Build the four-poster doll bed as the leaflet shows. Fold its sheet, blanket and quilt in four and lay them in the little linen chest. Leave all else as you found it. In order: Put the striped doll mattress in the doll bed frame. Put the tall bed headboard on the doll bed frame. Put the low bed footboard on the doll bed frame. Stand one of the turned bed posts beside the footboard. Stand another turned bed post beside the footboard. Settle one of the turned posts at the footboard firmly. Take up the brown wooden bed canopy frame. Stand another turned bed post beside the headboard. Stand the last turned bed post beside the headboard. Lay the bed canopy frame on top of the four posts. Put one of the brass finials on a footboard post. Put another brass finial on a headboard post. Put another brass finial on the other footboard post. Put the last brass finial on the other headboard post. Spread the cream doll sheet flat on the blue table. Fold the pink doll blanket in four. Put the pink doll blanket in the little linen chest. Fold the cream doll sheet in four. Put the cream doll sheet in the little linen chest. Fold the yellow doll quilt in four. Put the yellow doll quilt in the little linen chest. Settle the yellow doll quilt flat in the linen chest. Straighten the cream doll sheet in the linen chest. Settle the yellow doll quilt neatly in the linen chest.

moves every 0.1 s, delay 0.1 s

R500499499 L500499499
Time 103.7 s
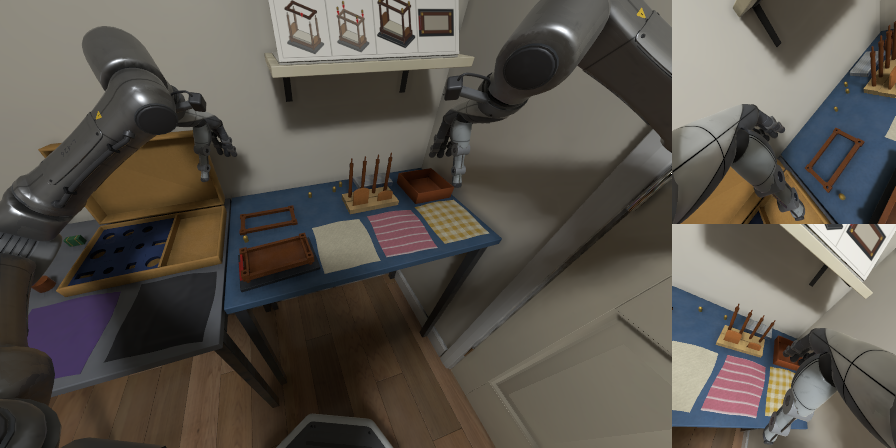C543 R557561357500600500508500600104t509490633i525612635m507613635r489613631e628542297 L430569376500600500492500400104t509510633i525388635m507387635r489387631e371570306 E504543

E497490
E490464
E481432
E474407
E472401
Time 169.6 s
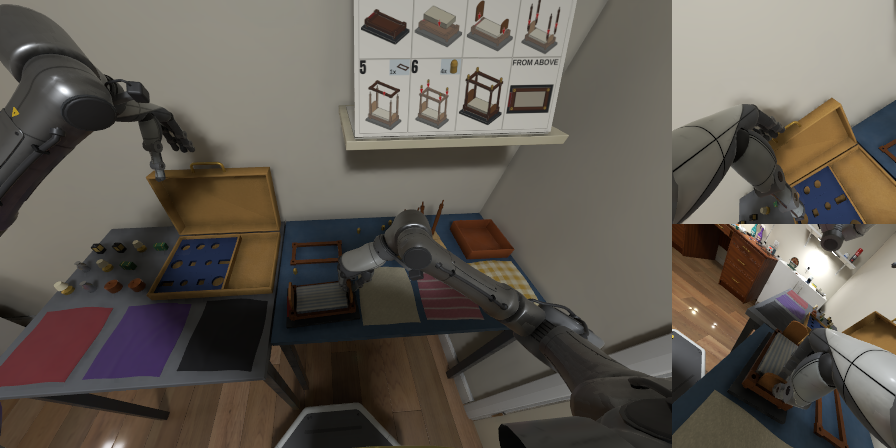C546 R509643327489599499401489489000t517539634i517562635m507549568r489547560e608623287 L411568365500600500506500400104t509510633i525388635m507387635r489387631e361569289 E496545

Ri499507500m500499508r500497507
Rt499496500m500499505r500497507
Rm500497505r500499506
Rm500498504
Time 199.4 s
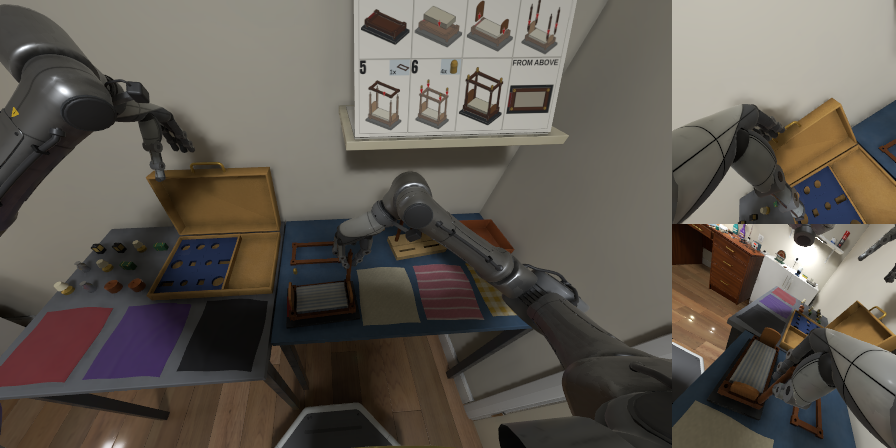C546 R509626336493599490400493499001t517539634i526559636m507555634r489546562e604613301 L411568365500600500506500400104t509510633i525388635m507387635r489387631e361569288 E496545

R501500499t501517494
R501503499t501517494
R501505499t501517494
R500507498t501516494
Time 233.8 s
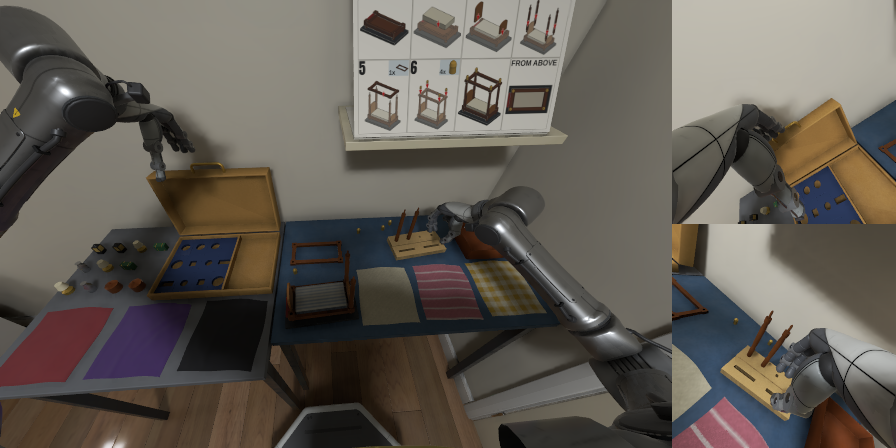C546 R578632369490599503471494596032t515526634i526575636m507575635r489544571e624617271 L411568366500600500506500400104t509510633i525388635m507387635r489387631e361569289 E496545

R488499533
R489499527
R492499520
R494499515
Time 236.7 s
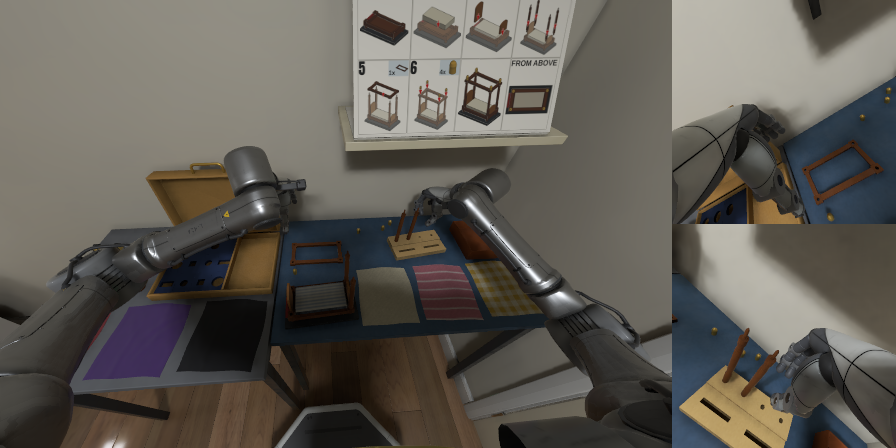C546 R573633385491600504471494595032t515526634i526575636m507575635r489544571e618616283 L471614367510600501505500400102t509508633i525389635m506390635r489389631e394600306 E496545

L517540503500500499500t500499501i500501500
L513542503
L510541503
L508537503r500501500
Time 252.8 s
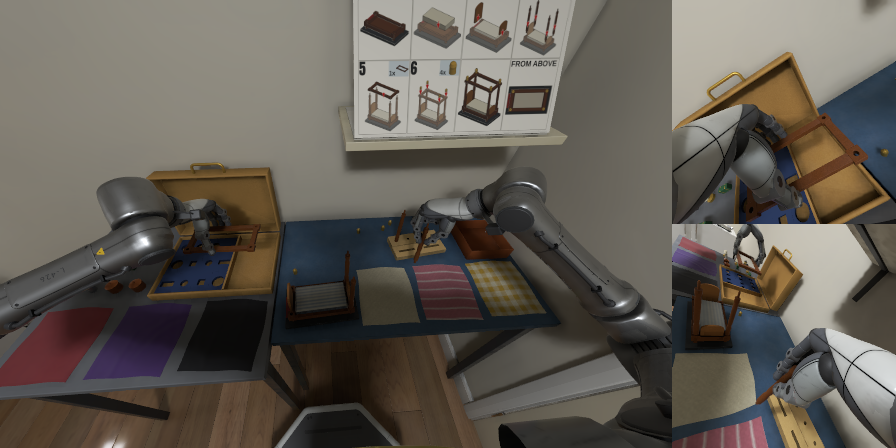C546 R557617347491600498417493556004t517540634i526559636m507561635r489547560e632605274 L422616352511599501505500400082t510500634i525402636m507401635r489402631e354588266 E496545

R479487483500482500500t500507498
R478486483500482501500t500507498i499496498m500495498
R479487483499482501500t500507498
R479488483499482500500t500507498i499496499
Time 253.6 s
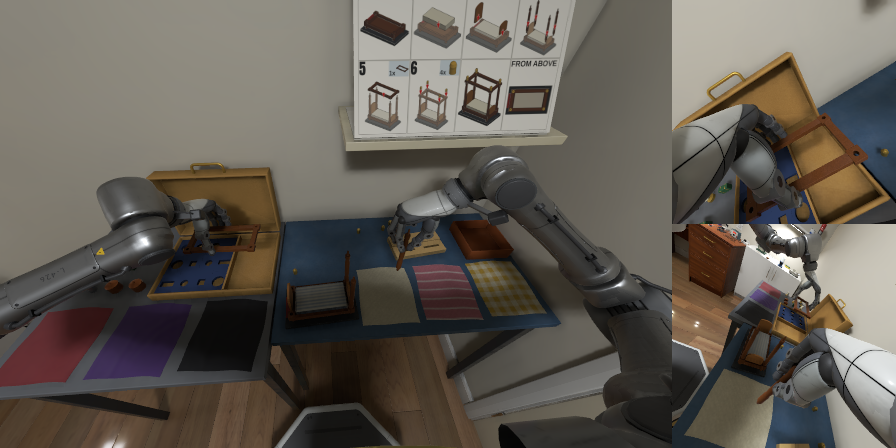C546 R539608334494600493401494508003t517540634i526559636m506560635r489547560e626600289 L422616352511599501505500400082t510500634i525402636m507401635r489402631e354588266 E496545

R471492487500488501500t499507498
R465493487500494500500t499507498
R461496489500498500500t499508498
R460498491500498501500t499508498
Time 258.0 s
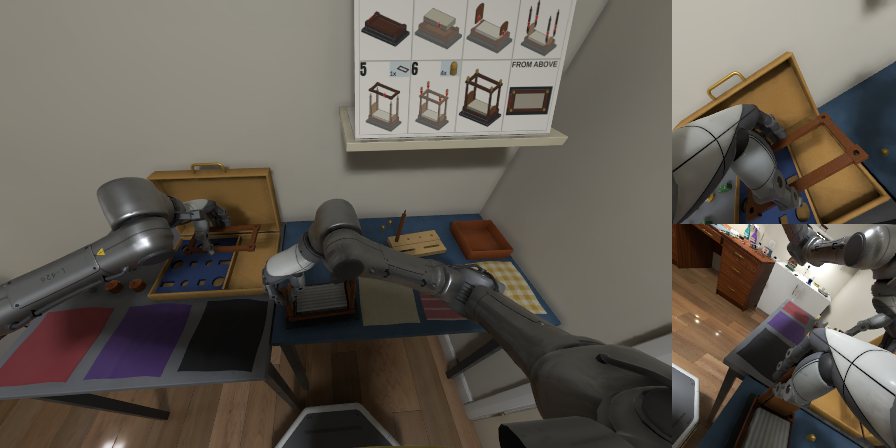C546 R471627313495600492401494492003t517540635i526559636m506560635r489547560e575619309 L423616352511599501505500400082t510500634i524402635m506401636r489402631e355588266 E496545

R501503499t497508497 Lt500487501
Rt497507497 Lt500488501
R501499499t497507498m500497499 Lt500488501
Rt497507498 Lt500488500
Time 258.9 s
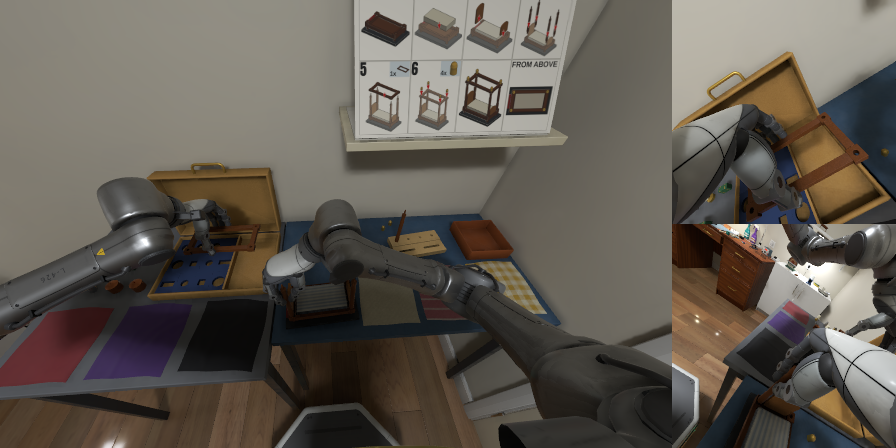C546 R471627313495600492401494492003t517540634i526559636m506560635r489547560e575619309 L423616352511599501505500400082t510500634i524402635m506401636r489402631e355588266 E496545

Rt499502500i500499500m500499500 Lt500488501
Rt500499500i500501500m500501500 Lt499488501
Lt499488500m501502499
Rt500499500i499501500m500501500 Lt499488500
Rt500499500i499501500m500501500 Lt499488501
Rt500497500i500503500m500503500 Lt499488500m500502500
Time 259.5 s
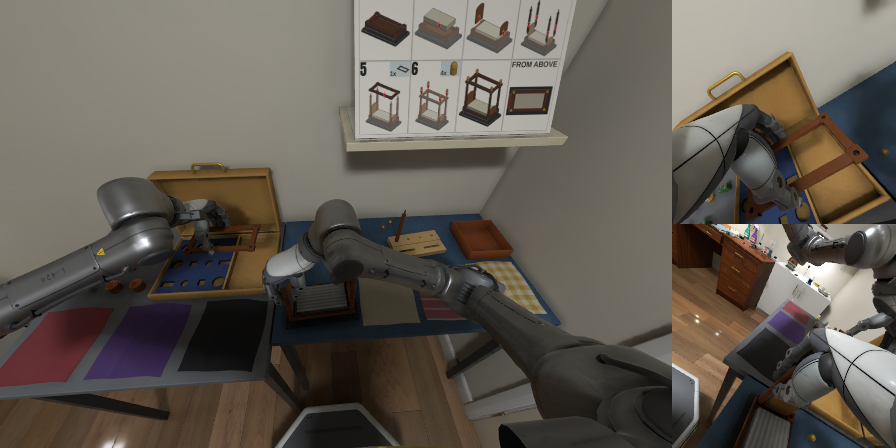C546 R471627313495600492401494492006t517539635i525560636m506562635r489547560e575619309 L423616352511599501505500400082t510500633i524402635m507401635r489402631e355588266 E496545

Rt499493499i500509499m500508499r500499503 Lt499488501
Rt499492500i500510500m500509500r500497506 Lt499487500
Rt499495500i500507500m500505500r500497507 Lt499488500
Rr500498507 Lt499488500
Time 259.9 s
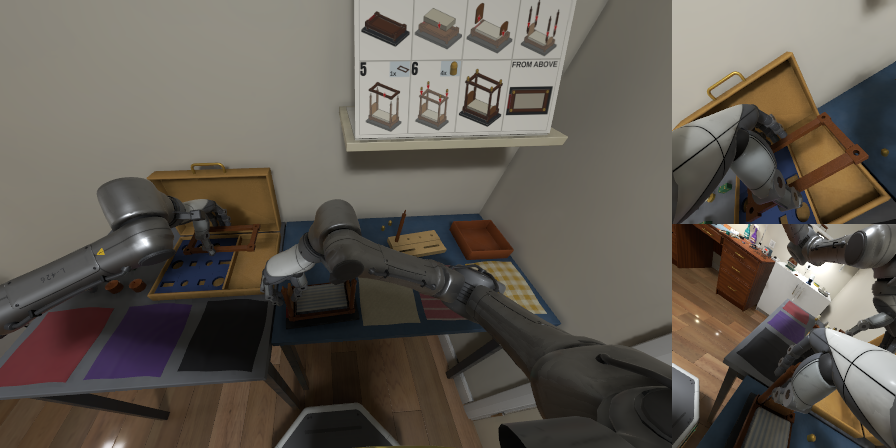C546 R471627313495600492401494492022t515531634i525570635m506570635r489544565e575619309 L423616352511599501505500400082t510500633i524402635m507401635r489402631e355588266 E496545

Lt499488501
Rr500500503 Lt499488501r500503501
Lt499488501
Lt499488500
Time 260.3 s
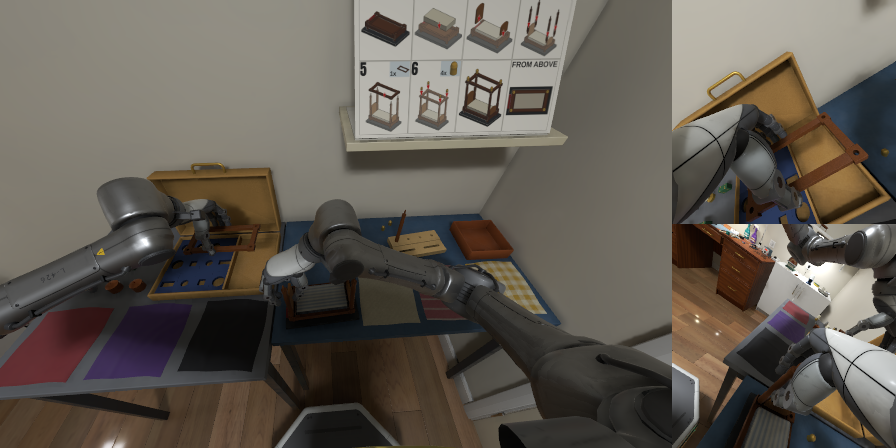C546 R471627313495600492401494492024t515531634i525571635m506571635r489543571e575619309 L423616352511599501505500400082t510500634i524402635m507401635r489402632e355588266 E496545

Lt499488500r500501500
Lt499488500
Lt499488501
Lt499488501
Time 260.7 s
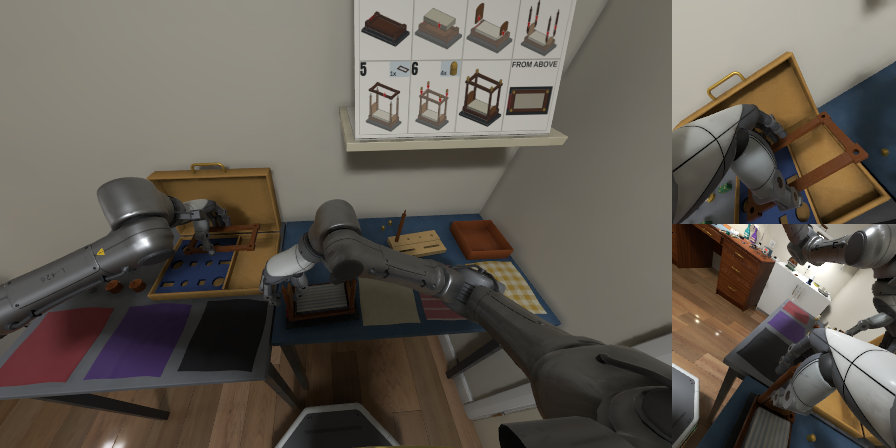C546 R471627313495600492401494492024t515531634i525571635m506571635r489543571e575619309 L423616352511599501505500400082t510499633i524402635m507401635r489401632e355588266 E496545

Lt499488501
R501498499 Lt499488501
R501493499 Lt499488500
R501486499t500498500i500501500m500502500 Lt499488500
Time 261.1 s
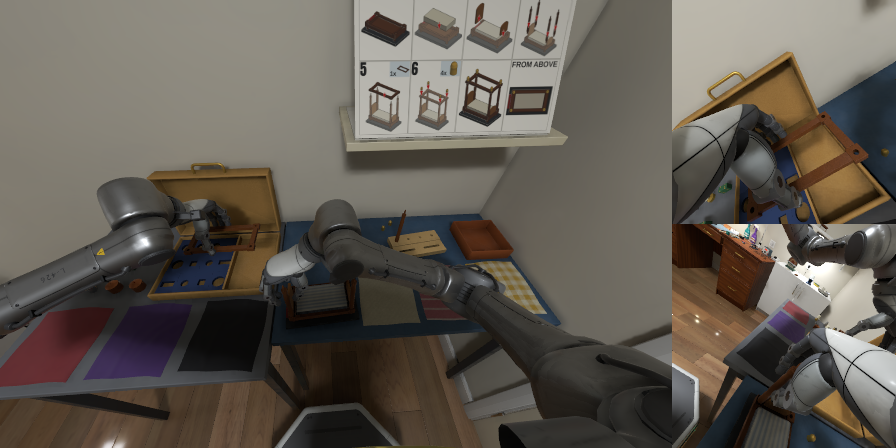C546 R471627313495600492401494492024t515531634i525571635m506571635r489543571e575619310 L423616352511599501505500400082t510500634i524402635m507401635r489401632e355588266 E496545

R501478499 Lt499488500
R501472499i500502500 Lt499488501i500507501
R501465499t500498500i500502500m500502500 Lt499488501
R502462499 Lt499488501
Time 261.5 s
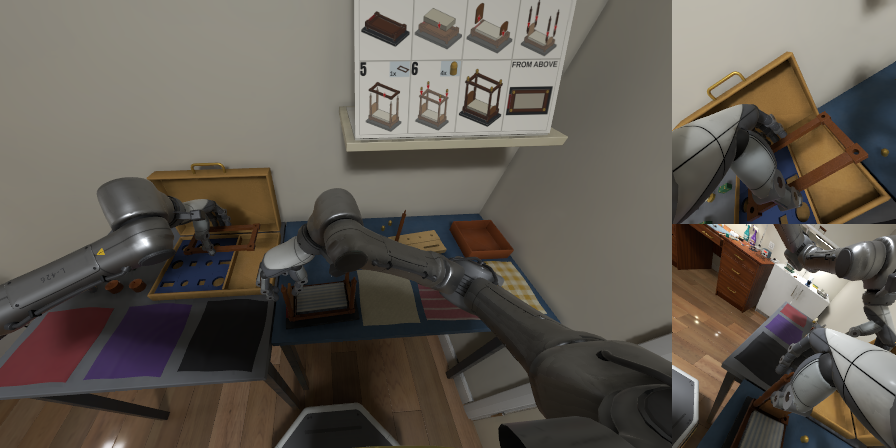C546 R471618313495600492401494492028t515529634i525573635m506573635r489543571e573613315 L423616352511599501505500400082t510500633i525402636m507401635r489401632e355588266 E496545

R508465501t500498500i500502500m500502500 Lt499488500
R517472503500501500500 Lt499488500
R528483506500502500500e520493500 Lt499488500
R536493508500502500500 Lt499488501
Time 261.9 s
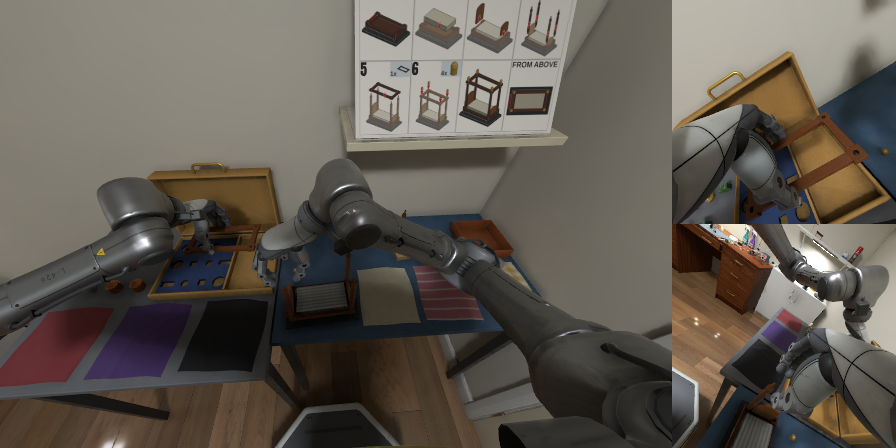C546 R475605314494600493400494492032t515527634i525575635m506575635r489543571e576606319 L423616352511599501505500400082t510499633i525402636m507401635r489401632e355588266 E496545

R541500510500502500500 Lt499488501
R541501510500502500500 Lt499488501
R540500510500503499500 Lt499488500
R540499510501503499500e535498486 Lt499488500
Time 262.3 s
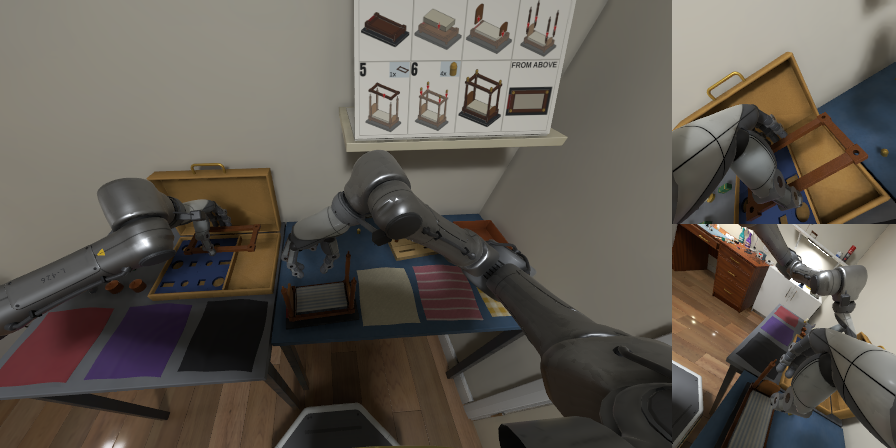C546 R491605318494600493400493496032t515527634i525575635m506575635r489543571e591606314 L423616352511599501505500400082t510499634i525402636m507401635r489401632e355588266 E496545

R540500511 Lt499488500
R541500510500502500500 Lt499488501
R541500510500502499500 Lt499488501
R541500510500502499500 Lt499488501
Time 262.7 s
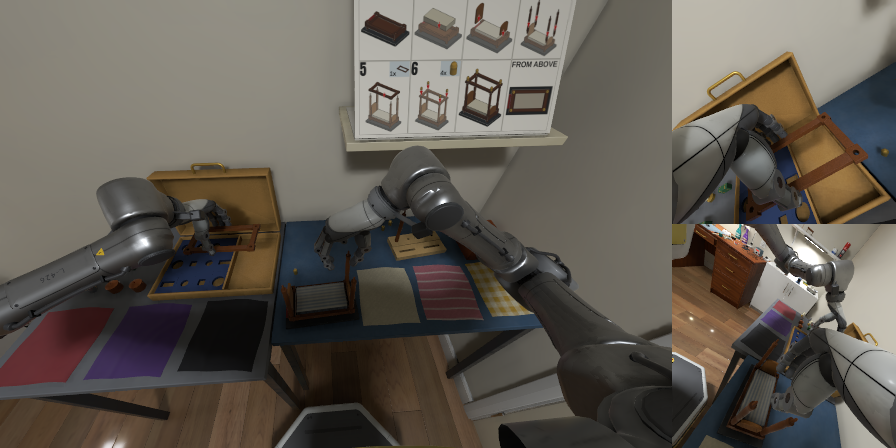C546 R507605322494600494400493499032t515527634i525575635m506575635r489543571e606605306 L423616352511599501505500400082t510499633i525402636m507401635r489401632e355588266 E496545

R540500510500503499500e530495480 Lt499488500
R540500510500503500500 Lt499488500
R538502511501504500500 Lt499488500
R535505513500507499500 Lt499488501
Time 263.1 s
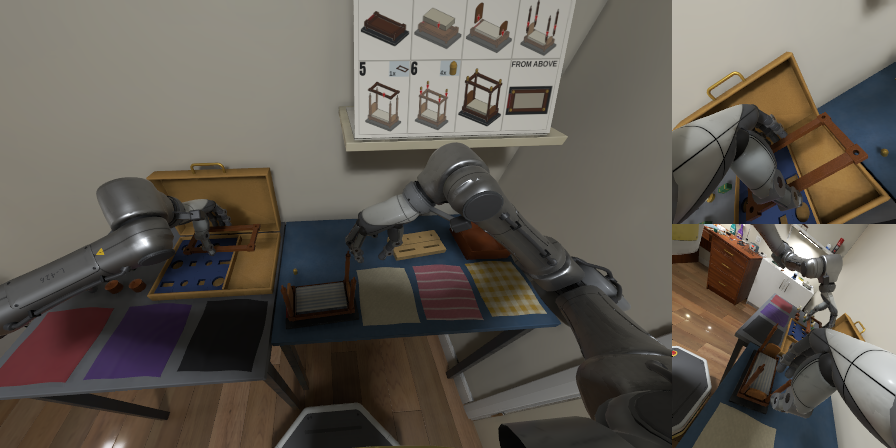C546 R523605327493600495400494503032t515527634i525575635m506575635r489543571e619603296 L423616352511599501505500400082t510499633i525402636m507401635r489401632e355588266 E496545

R531509515500512499500 Lt499488501
R527512516500515500500 Lt499488501r501502500
R524514516500517500500 Lt499488500
R523515516500518500500e508511477 Lt499488500
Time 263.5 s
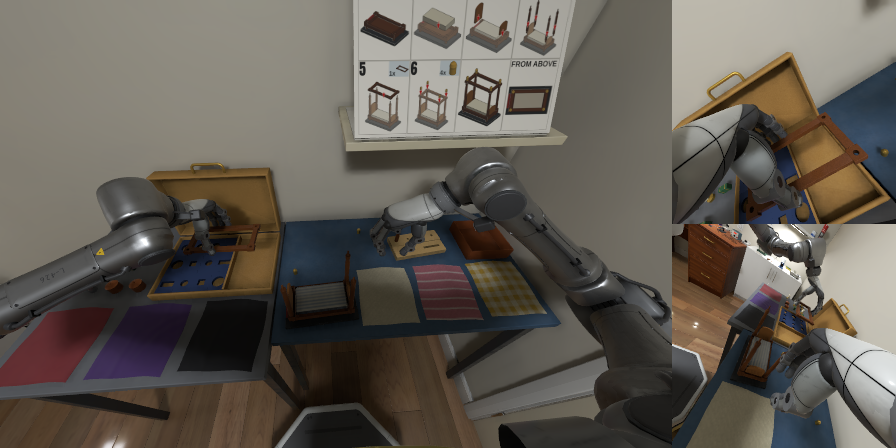C546 R536609333492600496402493520032t515527634i525575635m506575635r489543571e626604286 L422616352511599501505500400082t510499634i525402636m507401635r489401632e354588266 E496545

R523516517500518500500 Lt499488500r500502500
R523515517500518500500 Lt499488501
R524515517500518500500 Lt499488501
R523515517500518500500 Lt499488501
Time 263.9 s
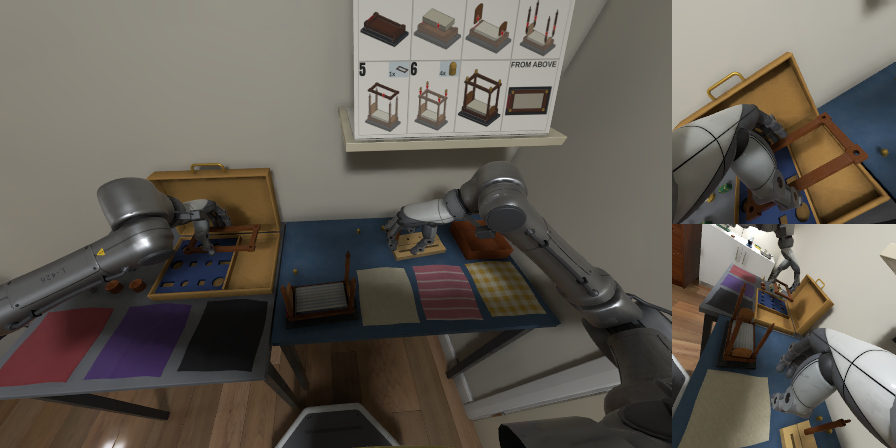C546 R545616340491600497411494544032t515527634i525575635m506575635r489543571e629608278 L422616352511599501505500400082t510499633i525402636m507401635r489401631e354588266 E496545

R523515517500518500500 Lt499488500
R522515517500518500500 Lt499488500
R520514516500517501500 Lt499488500
R517512515500517500500 Lt499488501
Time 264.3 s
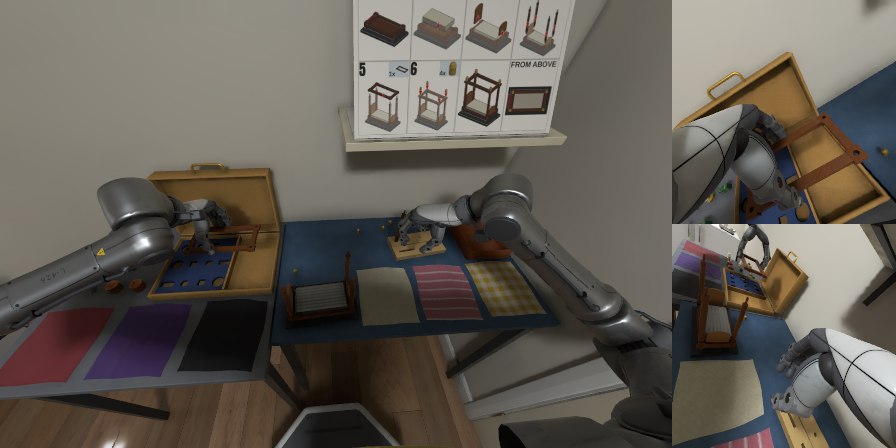C546 R554622348490599498425493565032t515527634i525575635m506575635r489543571e629611271 L422616352511599501505500400082t510499633i525402636m507401635r489401631e354588266 E496545

R515511514500518500500 Lt499488501
R514510514501518499500e490515495 Lt499488501
R513511514501518500500e489515496 Lt499488500
R513511515501518500500e489514498 Lt499488500
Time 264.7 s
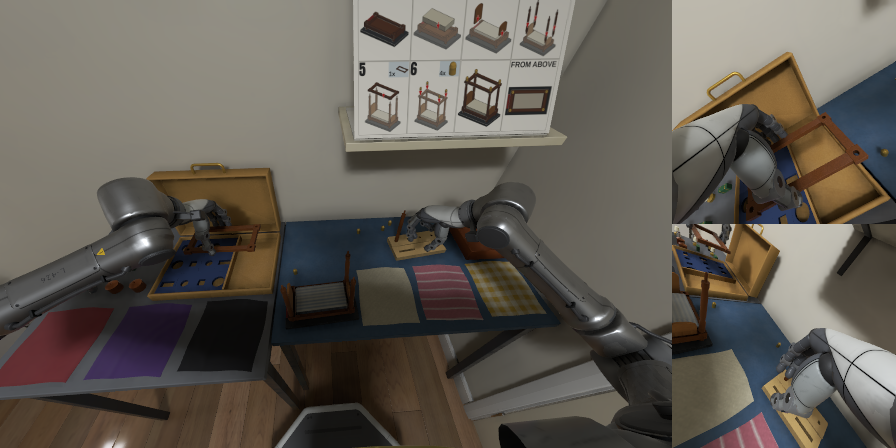C546 R561627354489599501443493582032t515527634i525575635m506575635r489543571e626616268 L422616352511599501505500400082t510499634i525402636m507401635r489401631e354588266 E496545

R512510515500518499500e489512500 Lt499488500
R510509516500517499500 Lt499488501
R507508520501514500500 Lt499488501
R503507526501511500500 Lt500488501
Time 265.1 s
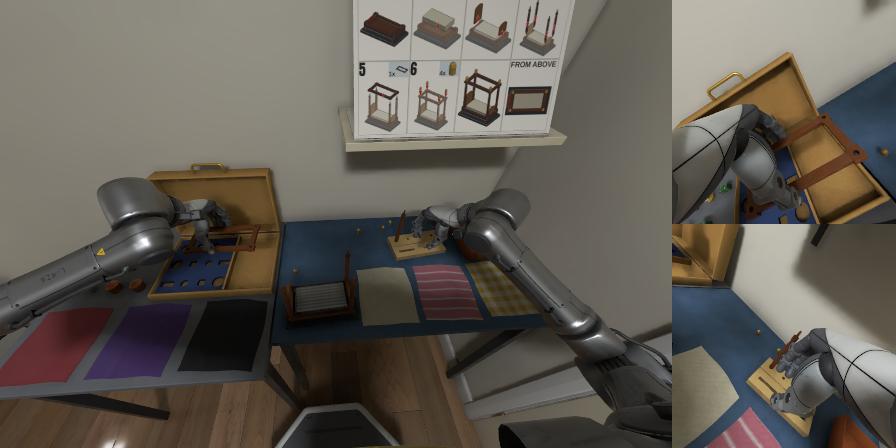C546 R566631361490599503465494593032t515527634i525575635m506575635r489543571e622621269 L422616352511599501505500400082t510499633i525402636m507401635r489401631e354588266 E496545

R496504531 Lt500488500
R490502534500502499500 Lt500488500
R489501532 Lt500488500
R490500527 Lt500488501
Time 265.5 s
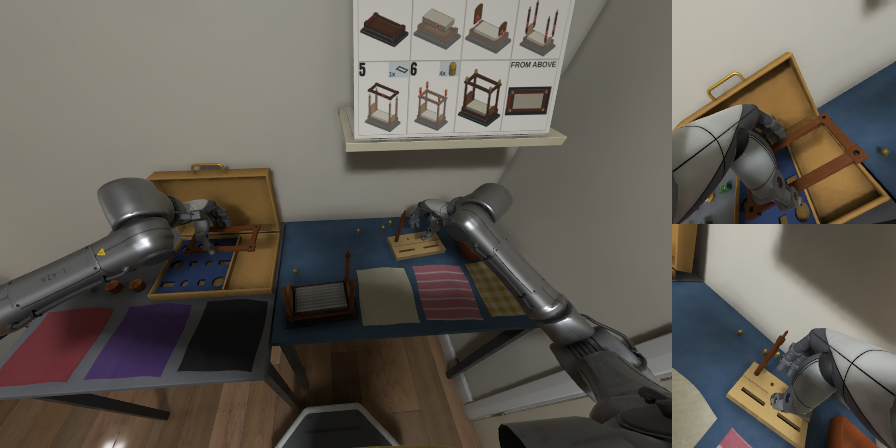C546 R564633374490599503471494596032t515527634i525575635m506575635r489543571e616620279 L422616352511599501505500400082t510499633i525402636m507401635r489401631e354588266 E496545

R493499520 Lt500489501i499508500
R495499514 Lt500488501r499502500
R498499507 Lt500488501
R499499502 Lt500488500
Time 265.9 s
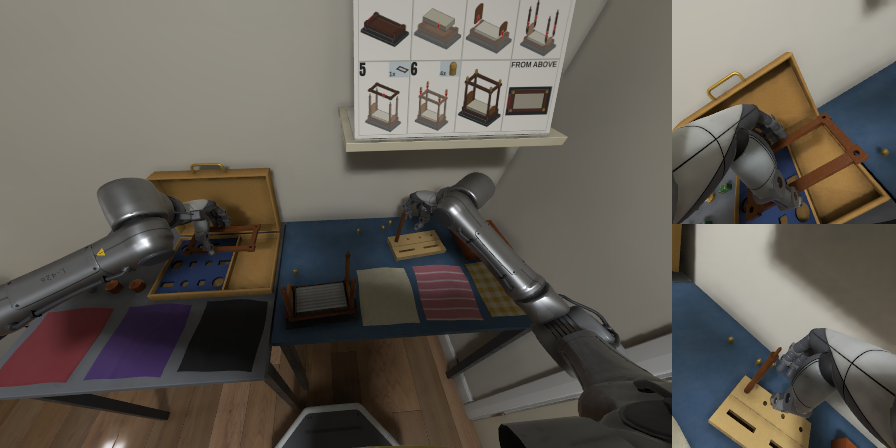C546 R562634382491599503471494596032t515527634i525575635m506575635r489543571e613619285 L423616352511599501505500400082t510500634i525402636m507401635r489401631e354588266 E496545

Lt500488500r500502500
Lt500488500
Rt500501500i500499500m500499500 Lt500488501
R496499497t500504500i500498500 Lt500488501
R492499496t501507498i500497499m500498499r500500497 Lt500488501
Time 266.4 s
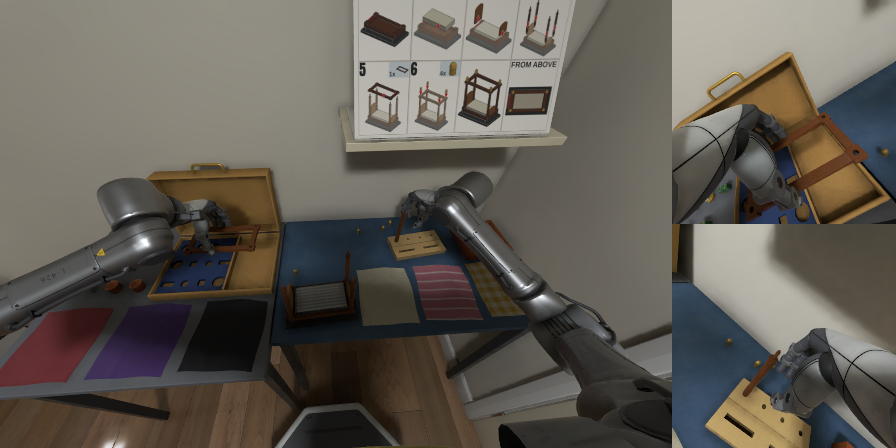C546 R561634382491599504471493596030t515528634i525574635m506574635r489543571e613620285 L422616352511599501505500400082t510500633i525402635m507401635r488401631e354588266 E496545

R490499496t500501500i500498500m500498500r500500501 Lt500488500
R490499496t500501500i500499500m500499500r500500501 Lt500488500
R489499495t500505500i500497500m500498500r500501499 Lt500488500
R489499495t500501500i500498500m500499500r500500501 Lt500488501
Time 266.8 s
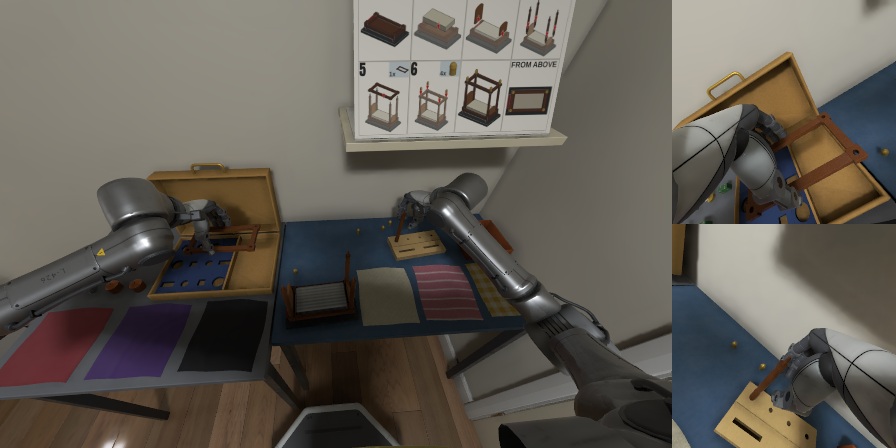C546 R557634381491599504471493596023t516532634i525571635m506572635r489544571e611621285 L423616352511599501505500400081t510499633i525402635m507401635r488401631e354588266 E496545

R490499496i500499500m500500501r500500501 Lt500488501
R492499496t500503500i500498500m500498500r500500499 Lt500488500m499503500
Rt500499500i500499500m500498500r499500500 Lt500488500
Rt500501500i500499500r500499500 Lt500488500
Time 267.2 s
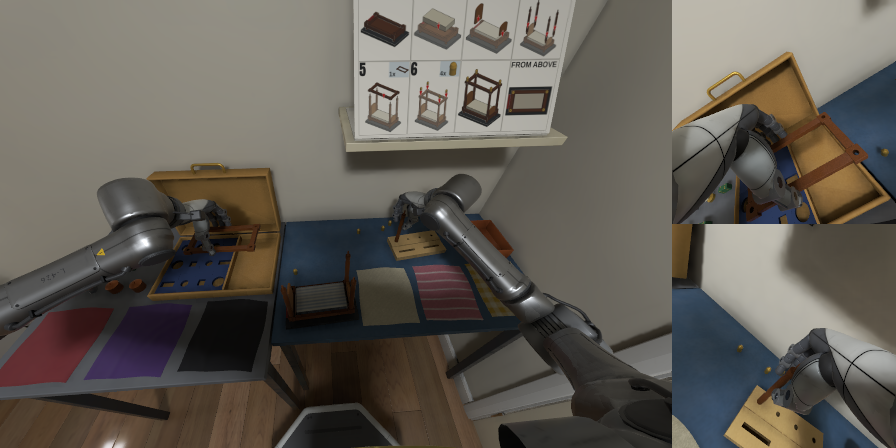C546 R554633380491599504471493596019t516534634i525569635m506570635r489544570e609622286 L423616352511599501505500400081t510499633i525402635m506401635r488401631e355588266 E496545

Rt500498500i500501500r500500501 Lt499488501m500503500
Lt499488501
Ri500499500m500499500 Lt499488501
R500499499t500503500i500496500m500496500 Lt499488500
Lt499488500
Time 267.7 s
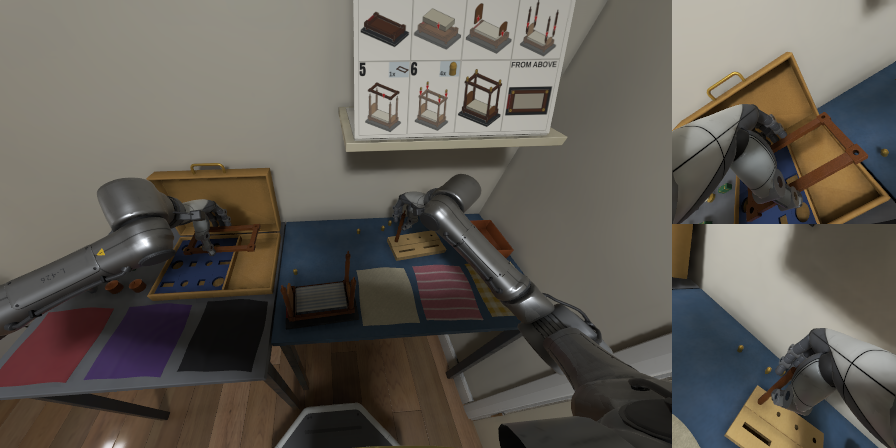C546 R554633380491599504471494596019t516533634i525568635m506569635r489544571e609622286 L423616352511599501505500400082t510500634i524402635m506401635r488401631e355588266 E496545

Ri500496500m500496500 Lt499488500
Rt500503500i500496500m500496500 Lt499488501i500507501
Ri500496500m500496500 Lt499488501
Rt500503500i500495500m500496500 Lt499488500
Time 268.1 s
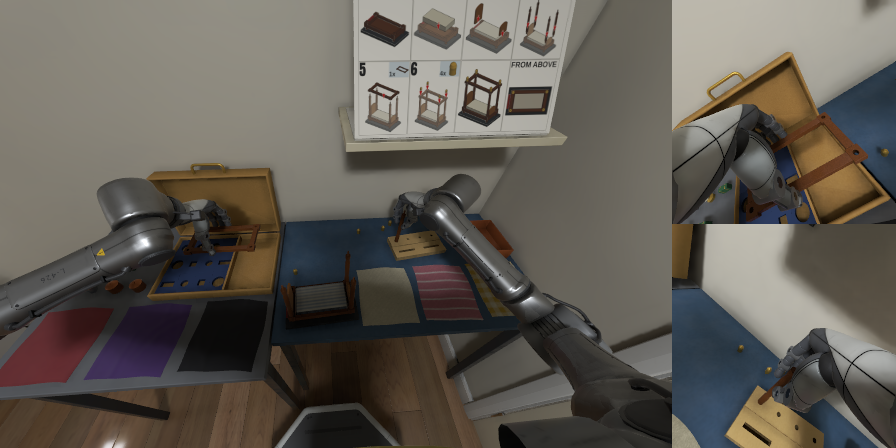C546 R554633380491599504471493596010t516537634i525563635m506563635r489544571e609622286 L423616352511599501505500400082t510500634i525402636m506401635r488401631e355588266 E496545

Rt500503500i500495500m500496500 Lt499488500
Ri500495500m500496500 Lt499488500
Rt500498500m500495500 Lt499488501i500508500
Rt500503499i499499499m500499499 Lt499488501
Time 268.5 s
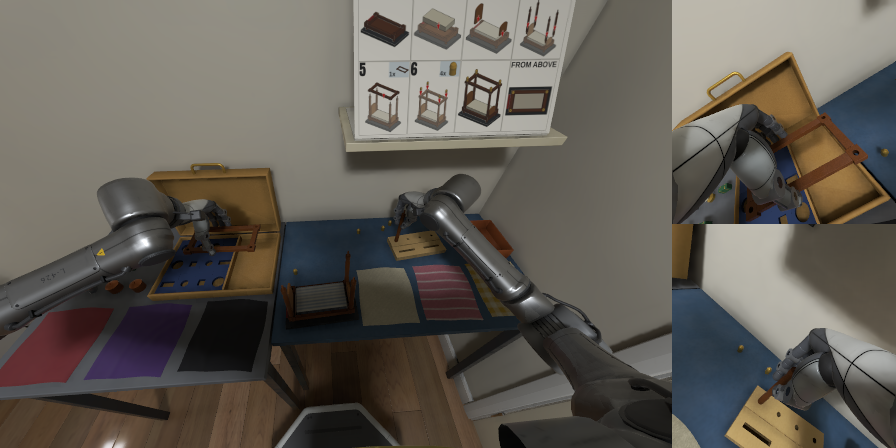C546 R554633380491599504471493596005t516537634i526558636m506559636r489544571e609622286 L423616352511599501505500400082t510499633i525402636m506401635r488401631e355588266 E496545

Rt501509497i499498498m500499498r500500497 Lt499488501
Rt501511497 Lt499488500i500507500
Rt501508498i499497499m500498499r500500497 Lt499488500m500502500
Rt500506499i499496499m500496499r500500497 Lt499488500
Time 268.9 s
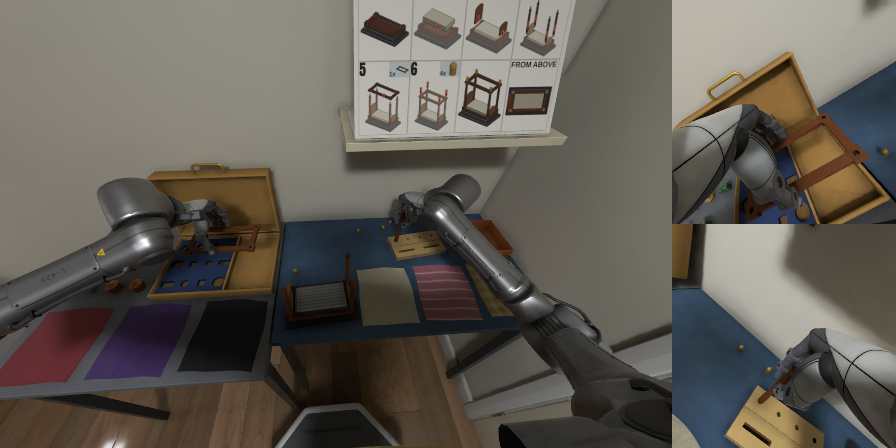C546 R554633380491599504471494596004t517540633i526559635m506560635r489544568e609622286 L423616352511599501505500400082t510500633i525402635m506401635r489401631e354588266 E496545

Rt500506499i499495499r500500497 Lt499488501
Rt500506498r500500497 Lt499488501
R500498499 Lt499488501
R500494499t500507497m500497498r500501497 Lt499488501
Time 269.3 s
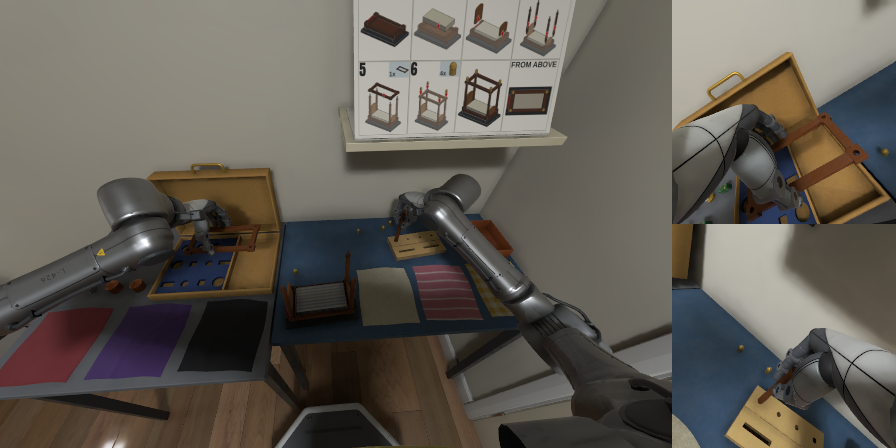C546 R554633380491599504471494596004t517539634i525558636m507560635r489544565e609622286 L423616352511599501505500400082t510500634i525402635m506401635r489401631e354588266 E496545

R501489497t500507498r500501497 Lt499488500
R504486492501498500500 Lt499488500
R507486485501496500500t500507499i499497499r500501498 Lt499488500
R511489475500493500500t500507498 Lt499488501
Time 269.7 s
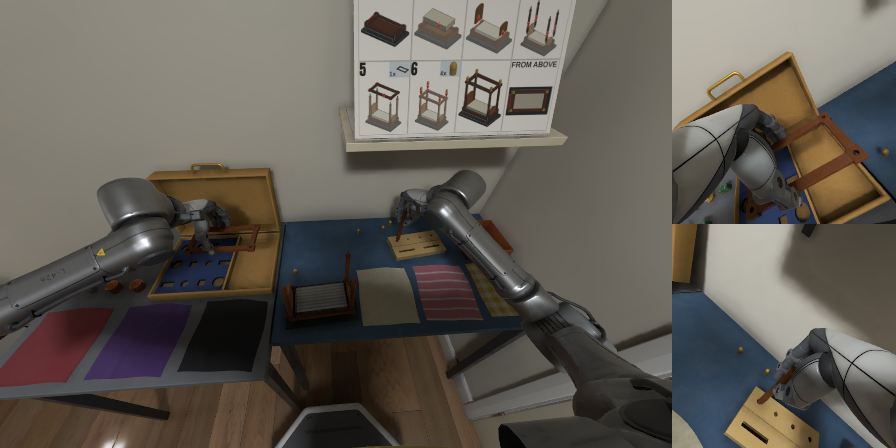C546 R555629377491599505469493595004t517539634i525558636m507560635r489545561e612620285 L423616352511599501505500400082t510500633i525402635m506401635r489401631e355588266 E496545

R515493467500490500500 Lt499488501
R514494462500488500500 Lt499488501
R511492461499486500500 Lt499488501i499507501
R503491467499484500500t500507498r500501500 Lt499488501r501502500
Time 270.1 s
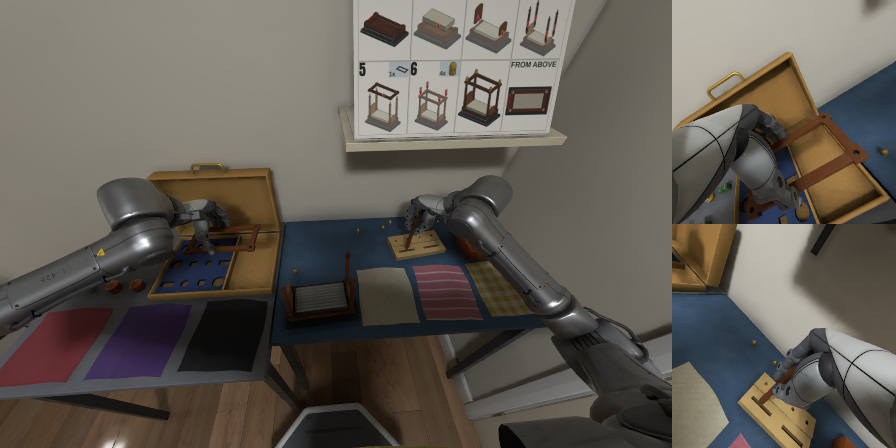C546 R560626363490599504454492589004t517539634i525559636m507560635r489546561e622617275 L422616352511599501505500400082t510500634i525402635m506401635r489401631e354588266 E496545

R495490474499483501500t500507498e512491493 Lt499488500
R488488478499482501500t500507498e507491502 Lt499488500
R485487480499482500500t500507498m500497499 Lt499488500
R482486480500481500500t500507498 Lt499488501r500502500
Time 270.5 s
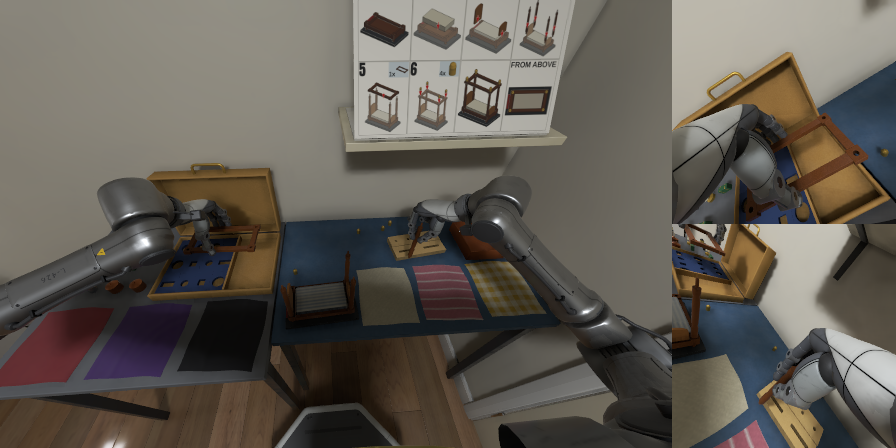C546 R556621353490599501434493575004t517539634i525559636m507560635r489546561e626613274 L422616352511599501505500400082t510500633i525402636m506401635r489401631e354588266 E496545

R482485480500481500500t500507498 Lt499488501
R481485480499481500500t500507498 Lt499488501
R481485481499482500500t500507498 Lt499488500
R481486481499481501500t500507498 Lt499488500
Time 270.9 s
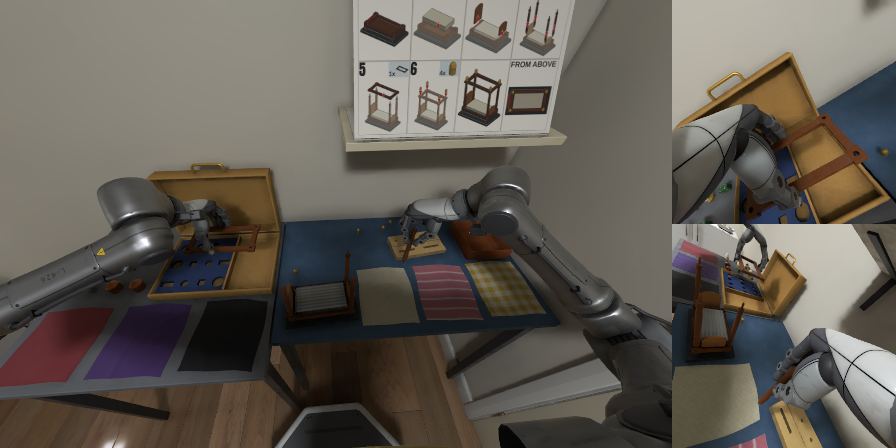C546 R548616346491600498417494556004t517539634i525559636m507560635r489546561e628609278 L422616352511599501505500400082t510500634i525402636m506401635r489401631e354588266 E496545

R481485480500481501500t500507498 Lt499488500
R481485480500481501500t500507498 Lt499488501
R481485480500482500500t500507498 Lt499488501
R480487482499482500500t500507498e489495521 Lt499488501
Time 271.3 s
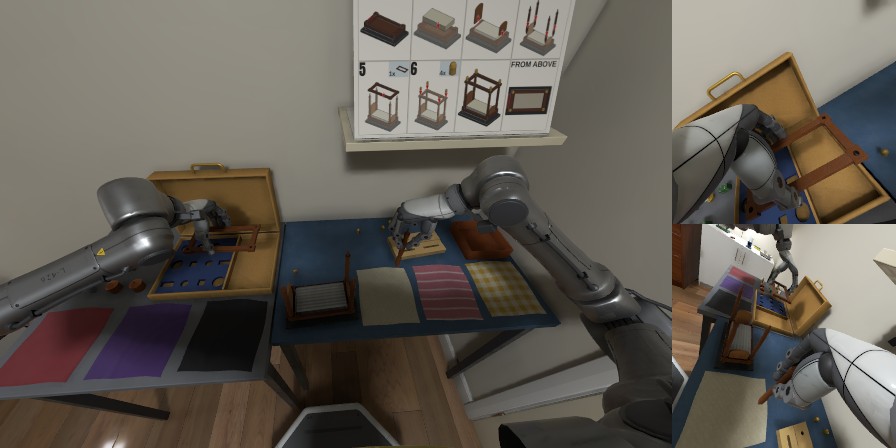C546 R541610338491600496406493532004t517539634i525559636m507560635r489546561e627605284 L422616352511599501505500400082t510500634i525402636m506401635r489401631e354588266 E496545

R479488483499482500500t500506498 Lt499488500
R475489484499484500500t500506498 Lt499488500
R471490485500488500500t500507498 Lt499488500
R466493486500493501500t500507498 Lt499488501m501503500
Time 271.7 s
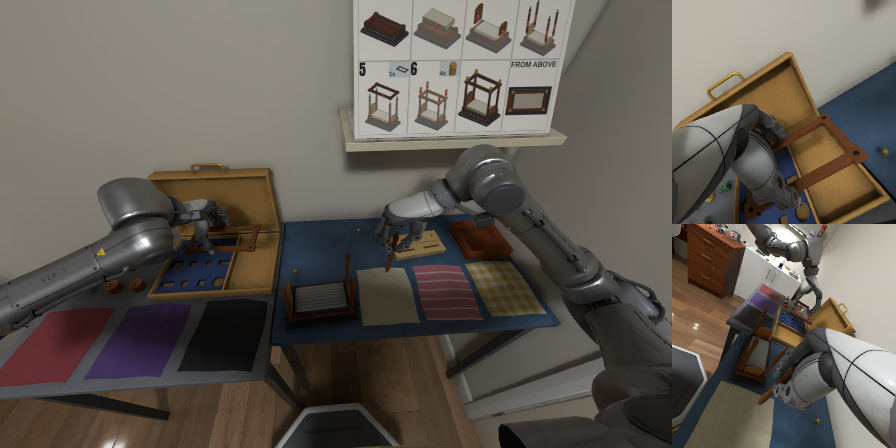C546 R530606332493600494401494511004t517539634i525559636m507560635r489546561e621603294 L422616352511599501505500400082t510499633i525402636m506401635r489401631e354588266 E496545

R462496488500496501500t500507498 Lt499488501
R459498490t500507498 Lt499488501
R458498492500498500500t499507498e465508524 Lt499488501r499503500
R458498493t499507498 Lt499488500
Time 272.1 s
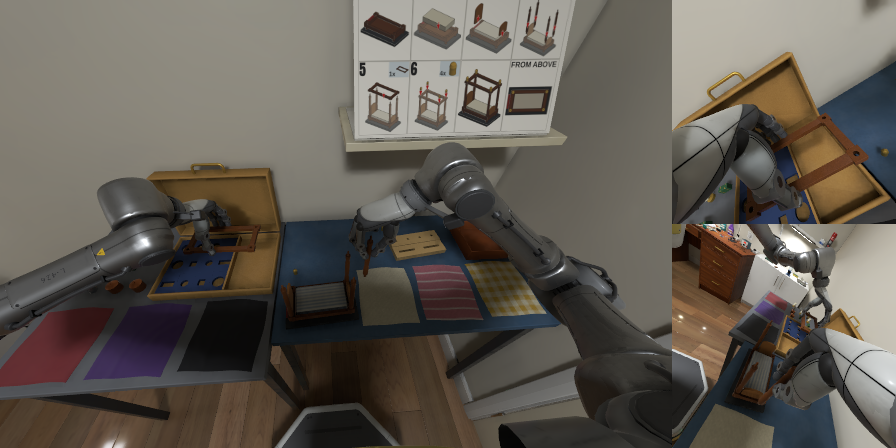C546 R514605328493600493400494507004t517539634i525559636m507560635r489546561e609605304 L423616352511599501505500400082t510500634i525402636m507401635r489401631e355588266 E496545

R459499493500499501500t499507498 Lt499488500
R459500493500499501500t499507498 Lt499488500i500507500
R460502496500498501500t499507498 Lt499488501
R460505503t499507498 Lt499488501m499502500
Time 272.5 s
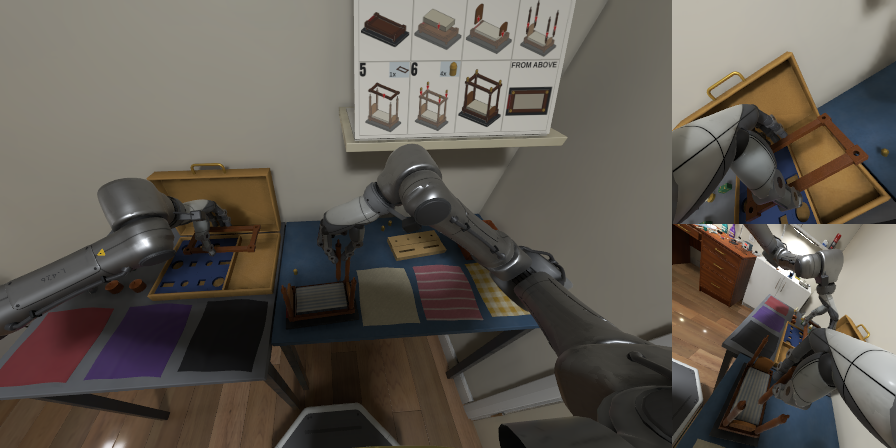C546 R497606326494600492400494504004t517539634i525559636m507560635r489546561e595606312 L423616352511599501505500400082t510500633i525402636m507401635r488402631e355588266 E496545

R462508509t499507498e464507512 Lt499488501
R464511514t499507498 Lt499487501r500503500
R465512516t499507498 Lt499488500m500502500
R466515513t499507498 Lt499488500
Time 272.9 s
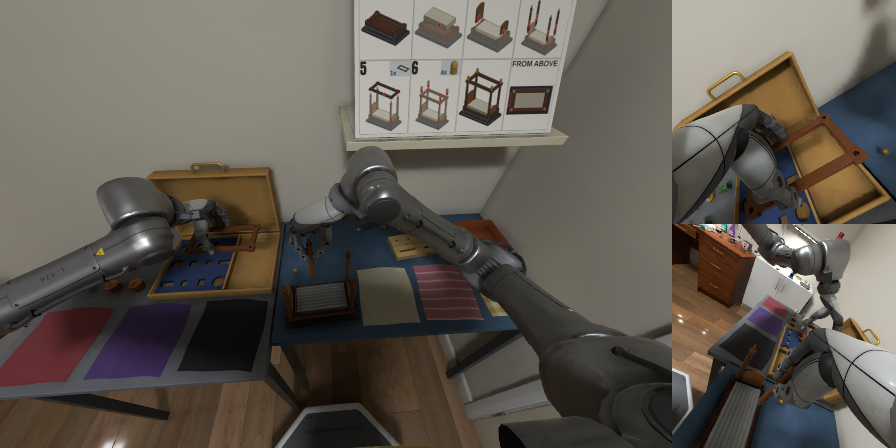C546 R482610331494599492400494504004t517539634i525559636m507560635r489546561e581608317 L423616352511599501505500400082t510500634i525402636m506401635r488402631e355587266 E496545

R468517508t499506498 Lt499488500
R473519502t499506498 Lt499488501
R479518498t499507498 Lt499488501
R489517496t499507498 Lt499488501
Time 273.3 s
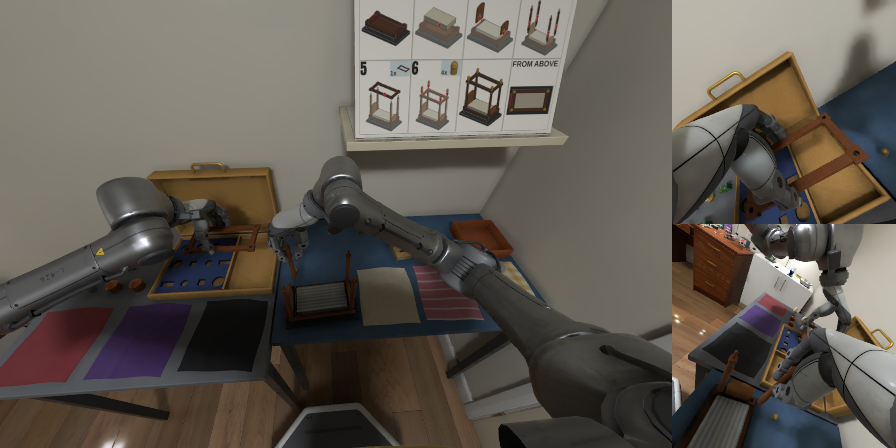C546 R470617333494599492400494504004t517539634i525559636m507560635r489546561e572610317 L423616352511599501505500400082t510500633i525402636m507401635r488402631e355588266 E496545

R496513496t499507498 Lt499487501
R501508497t499507498 Lt499488501
Rt499507498 Lt499488500i499507500
Rt499507498 Lt499488500
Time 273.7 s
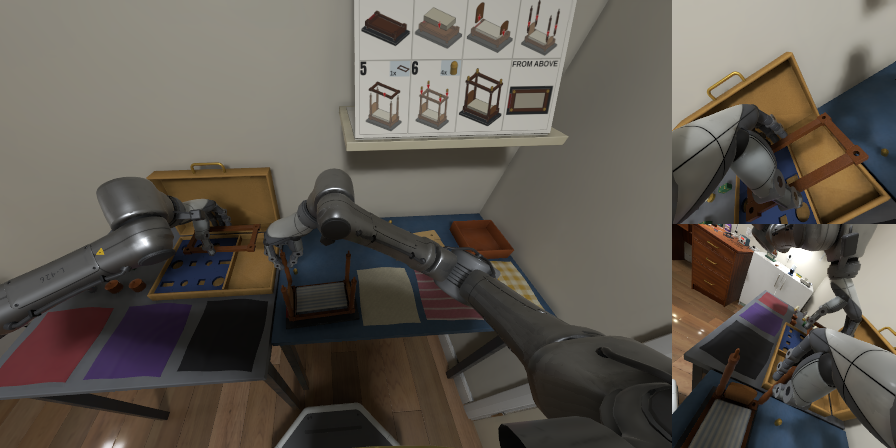C546 R468621332493599493400493504004t517539634i525559636m507560635r489546561e571613316 L423616352511599501505500400082t510500634i525402636m507401635r488402631e355588266 E496545

Rt499506498 Lt499488501
Rt499506498 Lt499488501
Rt499507498 Lt499487501
Rt499507498 Lt499487501
R502499500t499507498 Lt499487501
Rt499506498 Lt499488501
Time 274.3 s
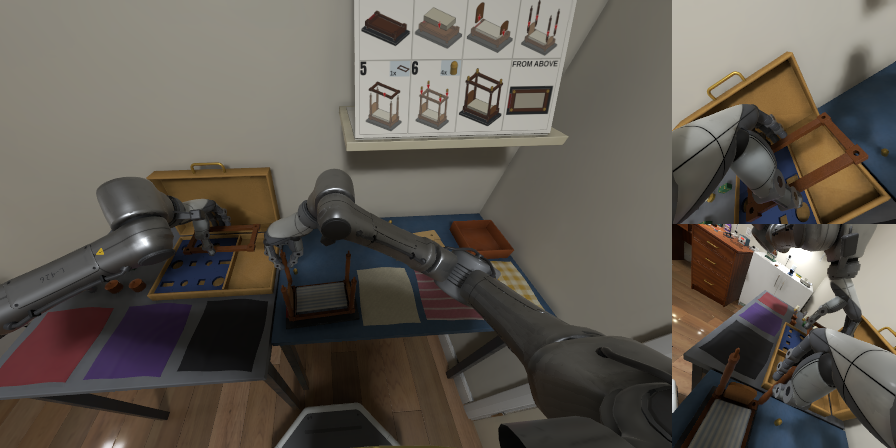C546 R469621333493599493400493504004t517539634i525559636m507560635r489546561e572613316 L423616352511599501505500400082t510500634i525402635m507401635r488402631e355588266 E496545

Rt499506498 Lt499488501r501503501
Rt499507498 Lt499487501
Rt499507498 Lt499487501r500502500
R501500498t499507498 Lt499488500r500501500
